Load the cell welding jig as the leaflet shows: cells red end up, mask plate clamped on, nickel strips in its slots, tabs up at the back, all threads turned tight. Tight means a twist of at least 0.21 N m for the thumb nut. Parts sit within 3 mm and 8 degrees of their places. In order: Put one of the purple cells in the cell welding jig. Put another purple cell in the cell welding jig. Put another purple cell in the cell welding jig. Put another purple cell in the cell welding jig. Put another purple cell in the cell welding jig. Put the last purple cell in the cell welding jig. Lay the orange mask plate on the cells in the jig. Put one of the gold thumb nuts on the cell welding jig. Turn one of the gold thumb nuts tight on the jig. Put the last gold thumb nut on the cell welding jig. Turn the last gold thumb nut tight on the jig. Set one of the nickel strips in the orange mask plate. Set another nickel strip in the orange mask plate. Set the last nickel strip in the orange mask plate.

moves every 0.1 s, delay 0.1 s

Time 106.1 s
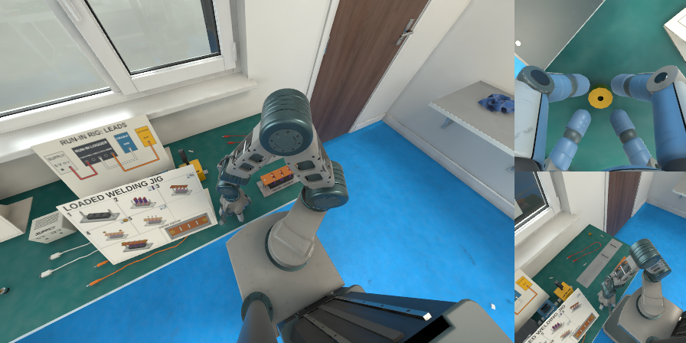C557 R480686317500600500456500590039t500471658i529500657m500529658r471500657e515557314 E477557

R500506500
hold
R500500500
Rt500505500i496500500m500495500r505500500
hold
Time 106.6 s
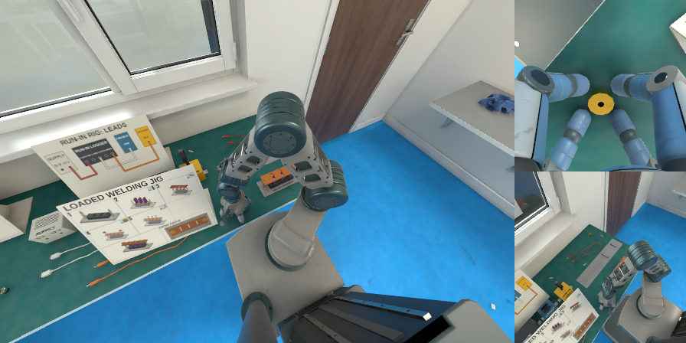C557 R480687317500600500456499590038t500471658i529500657m500529658r472500657e513558314 E477557

Rt500505500i495500500m500495500r505500500
Rt500505500i495500500m500495500r505500500
Rt500505500i495500500m500495500r505500500
Rt500505500i495500500m500495500r505500500
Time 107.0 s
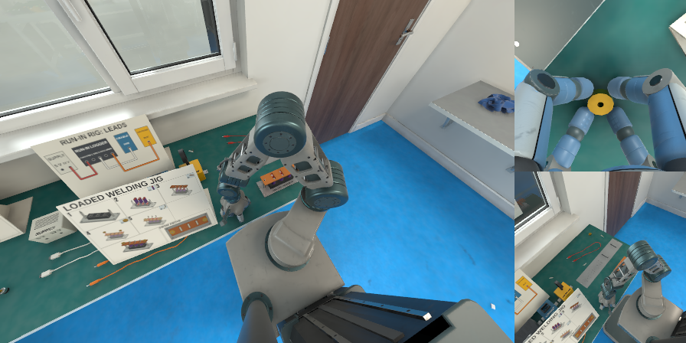C557 R480687317500600500456499590026t500478658i523500657m500523658r478500658e513558314 E477557

Rt500502499i499500499m500498499r502500499
Rt500504497i494500497m500493496r506500496
Rt500507496i490500495m500488494r511500494
Rt500508496i488500495m500487494r512500494
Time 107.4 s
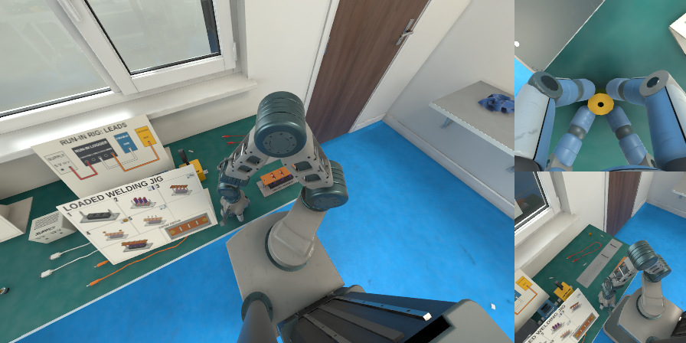C557 R480687317500600500456500590023t500479657i522500657m500521658r479500657e513558314 E477557

hold
Rr511500495
hold
hold
R500488500
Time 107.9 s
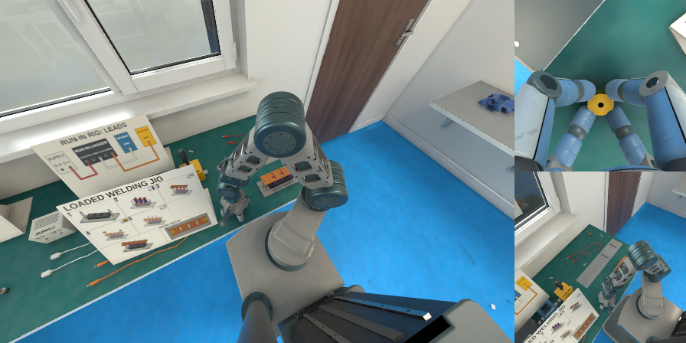C557 R480687317500600500456499590022t500480657i521500657m500521657r480500657e513558314 E477557

R501475501499498500500
R507468505499493500500
R514466510500487499500
R524466517500476499500
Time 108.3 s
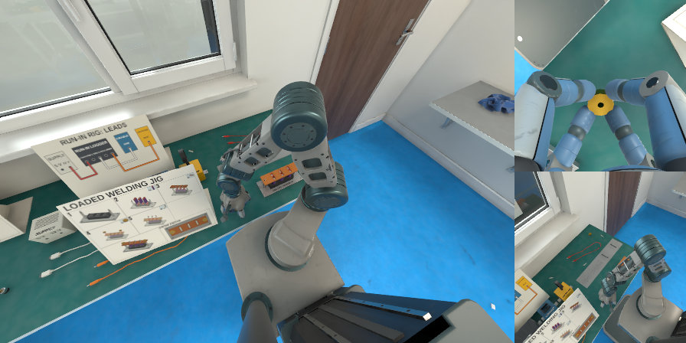C558 R482675319499600500447500585022t500480657i521500657m500521657r480500657e525552314 E477557

R534469525500466499500
R540474529500459500500e548491492
R542479531500457500500e544495487
R545486532501455499500e534498486
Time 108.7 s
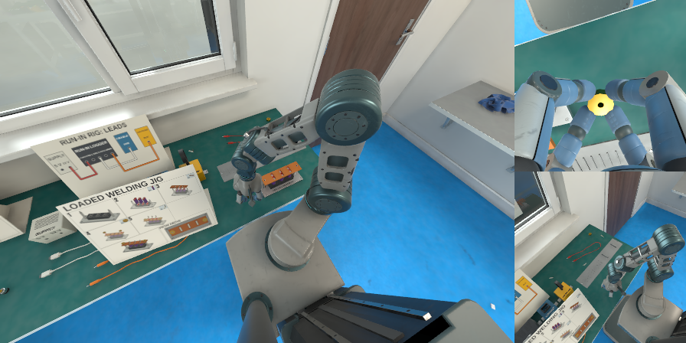C557 R498663331499600499410499543022t500480657i521500657m500521657r480500657e545547311 E477557

R545493533501454499500e525500488
R546498534501453499500e519501492
R547500534501453499500e515501496
R547500534500453499500e512501500
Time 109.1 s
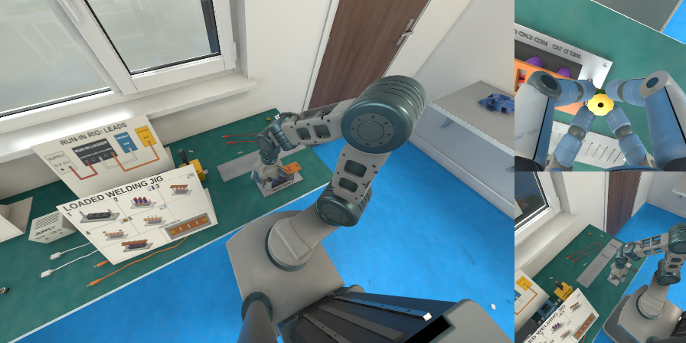C558 R518661345500600500403499476022t500480657i521500657m500521657r480500657e555547307 E477557

R546500533500453499500
R546501533501453500500
R546500534501453500500
R545500533501454499500
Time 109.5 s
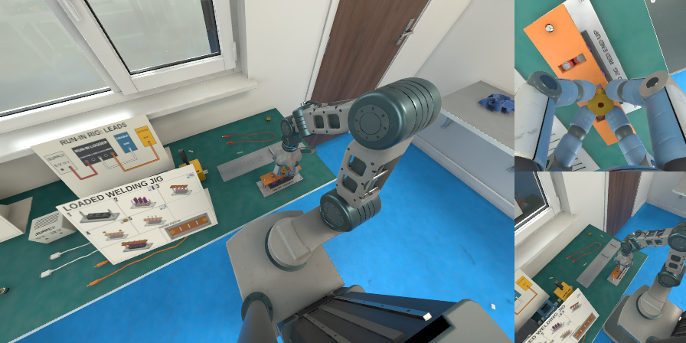C557 R537661359499600499441499419022t500480657i521500657m500521657r480500657e559548310 E477557

R541501530501458499500
R529505521501471499500
R516508511501484500500
R505507505501493500500
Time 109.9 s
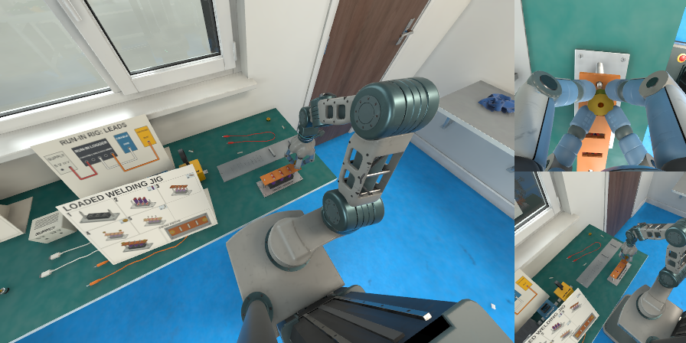C558 R550663368500600499482499402022t500480657i521500657m500521657r480500657e561550315 E477557

hold
R500500500
hold
hold
